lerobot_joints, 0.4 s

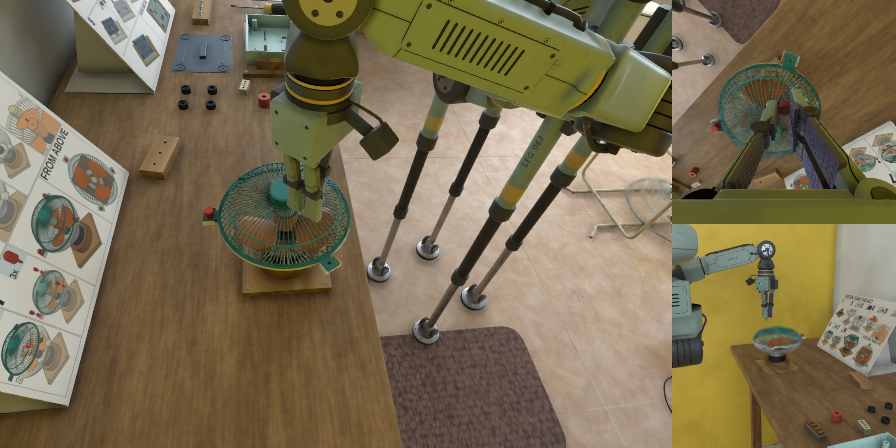R joints -74 114 71 97 -117 -105 35, 661 154 212, 0 0 -100, 91 42 0, 11. Torso joints 578. Base. Camera 844 437 575, -40 -50 -77, -84 53 10
{"j1.pos": -73.8, "j2.pos": 113.7, "j3.pos": 70.8, "j4.pos": 96.7, "j5.pos": -117.0, "j6.pos": -104.6, "j7.pos": 34.7, "grip.pos": 9, "t1.pos": 578.5, "forward.pos": 0.0, "left.pos": 0.0, "turn_left.pos": 0.0}

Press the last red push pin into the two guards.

{"j1.pos": -78.9, "j2.pos": 110.2, "j3.pos": 73.9, "j4.pos": 99.9, "j5.pos": -113.0, "j6.pos": -101.5, "j7.pos": 33.2, "grip.pos": 0, "t1.pos": 578.2, "forward.pos": -0.1, "left.pos": 0.0, "turn_left.pos": 0.0}
